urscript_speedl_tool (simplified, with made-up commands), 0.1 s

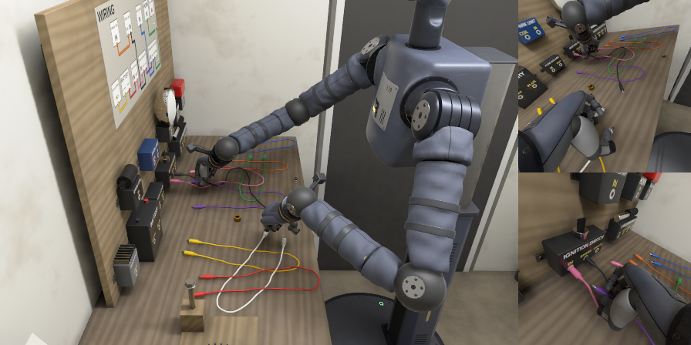R -200 756 1196, -33 94 -10, -30 0 95, 0, tips 17 39 105, 18 61 106, 6 44 63, -10 42 56, -22 42 51. L 79 733 935, 22 94 26, 76 -1 -65, 15, tips 17 -25 107, 17 -68 108, 6 -43 74, -10 -40 66, -21 -39 59. Base. Camera 781, 1 51 86, 100 -1 0

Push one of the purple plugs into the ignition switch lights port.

right: speedl(in_tool([0.000, 0.000, 0.000, 0.00, 0.00, 0.00]), a=5)
right: rq_move(255)
right: set_thumb([0.000, 0.000, 0.000])
right: set_index([0.000, 0.000, 0.000])
right: set_middle([0.000, 0.000, 0.000])
right: set_ring([0.000, 0.000, 0.000])
right: set_little([0.000, 0.000, 0.000])
left: speedl(in_tool([0.000, 0.000, 0.000, 0.00, 0.00, 0.00]), a=5)
left: rq_move(215)
left: set_thumb([0.000, 0.000, 0.000])
left: set_index([0.000, 0.000, 0.000])
left: set_middle([0.000, 0.000, 0.000])
left: set_ring([0.000, 0.000, 0.000])
left: set_little([0.000, 0.000, 0.000])
set_base([0.000, 0.000, 0.00])
